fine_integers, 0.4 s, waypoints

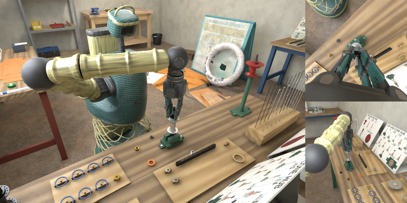R 655 -165 169, 1 1 -100, 91 42 1, 21. Base. Camera 1081 -671 622, -63 57 -52, 67 74 0
65530,-16524,16900,16842,26449,202,2071,0,0,0

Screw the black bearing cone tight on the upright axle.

65682,-16450,16843,3915,31104,28,2072,2,9,0
